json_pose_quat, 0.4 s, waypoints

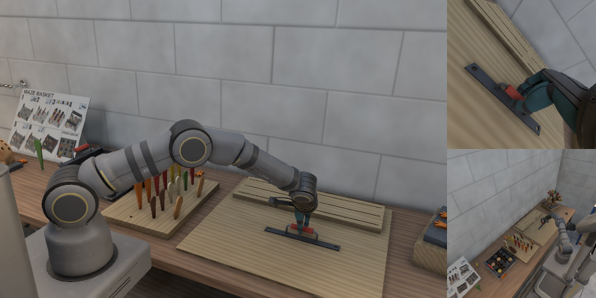R 500 -393 45, 0 0 -100, 100 0 0, 11, tips 13 26 104, 18 49 105, 4 49 105. Base. Camera -414 -556 657, 84 38 -38, 42 -91 1
{"arm": {"position": [0.500, -0.393, 0.045], "rotation": [0.000, -0.708, -0.706, 0.001], "gripper": 0.011, "thumb": [0.013, 0.026, 0.104], "index": [0.018, 0.049, 0.105], "middle": [0.004, 0.049, 0.105]}, "base": [0.000, 0.000, 0.000]}

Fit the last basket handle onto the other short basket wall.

{"arm": {"position": [0.500, -0.393, 0.098], "rotation": [0.000, -0.706, -0.708, 0.000], "gripper": 0.000, "thumb": [0.014, 0.037, 0.101], "index": [0.017, 0.042, 0.102], "middle": [0.004, 0.045, 0.103]}}
